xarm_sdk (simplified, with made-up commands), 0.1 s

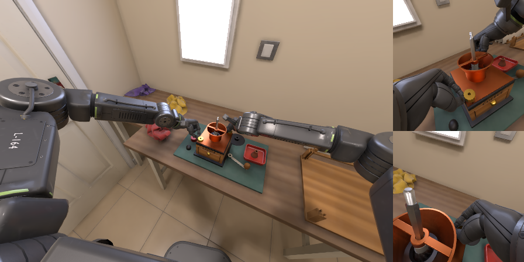R 606 -50 130, 14 42 -90, 96 -29 1, 0, tips 14 31 103, 15 41 104, 5 37 54, -8 36 48, -18 35 43. L 542 83 130, -16 -41 -90, -93 36 0, 0, tips 12 -34 102, 15 -45 104, 5 -37 57, -8 -34 51, -18 -33 46. Base. Camera 135 15 574, 70 12 -70, 18 -98 0
right.set_servo_cartesian([606.4, -49.6, 129.9, 179.5, -26.2, 73.2])
right.set_gripper_position(0)
right.move_thumb(14.4, 31.2, 102.7)
right.move_index(15.4, 41.3, 104.1)
right.move_middle(5.0, 37.2, 54.4)
right.move_ring(-8.3, 35.5, 47.6)
right.move_little(-18.3, 34.9, 43.4)
left.set_servo_cartesian([542.0, 83.5, 129.9, -180.0, -25.9, -111.3])
left.set_gripper_position(0)
left.move_thumb(12.0, -34.3, 102.3)
left.move_index(15.1, -44.6, 103.7)
left.move_middle(5.3, -36.5, 56.9)
left.move_ring(-8.1, -33.6, 51.3)
left.move_little(-17.6, -33.1, 46.4)
base.move(0.0, 0.0, 0.0)

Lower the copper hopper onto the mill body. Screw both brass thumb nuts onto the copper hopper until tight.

right.set_servo_cartesian([606.3, -50.1, 130.0, 179.5, -26.2, 73.2])
right.set_gripper_position(260)
right.move_thumb(12.3, 12.7, 103.9)
right.move_index(13.3, 65.5, 105.8)
right.move_middle(5.0, 36.7, 59.5)
right.move_ring(-8.3, 34.5, 53.8)
right.move_little(-17.2, 33.0, 49.0)
left.set_servo_cartesian([541.7, 83.3, 130.2, -180.0, -25.9, -111.3])
left.set_gripper_position(258)
left.move_thumb(12.5, -12.2, 104.0)
left.move_index(13.0, -64.9, 105.4)
left.move_middle(5.3, -36.5, 62.0)
left.move_ring(-8.1, -33.6, 53.3)
left.move_little(-17.5, -32.7, 48.8)
base.move(0.1, -0.1, 0.0)
